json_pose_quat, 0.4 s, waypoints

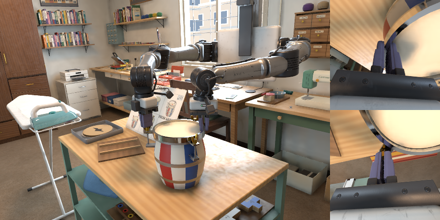R 709 -241 232, 0 0 -100, 47 88 0, 3. L 635 -44 215, -1 0 -100, 35 -94 0, 8. Base. Camera 1431 232 536, -84 -46 -29, -46 89 -7
{"right": {"position": [0.709, -0.241, 0.232], "rotation": [0.002, 0.242, 0.970, 0.001], "gripper": 0.003}, "left": {"position": [0.635, -0.044, 0.215], "rotation": [0.001, 0.984, 0.177, -0.004], "gripper": 0.008}, "base": [0.000, 0.000, 0.000]}

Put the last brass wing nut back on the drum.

{"right": {"position": [0.710, -0.241, 0.238], "rotation": [0.001, 0.243, 0.970, 0.003], "gripper": 0.000}, "left": {"position": [0.636, -0.044, 0.216], "rotation": [0.000, 0.984, 0.176, -0.005], "gripper": 0.000}}
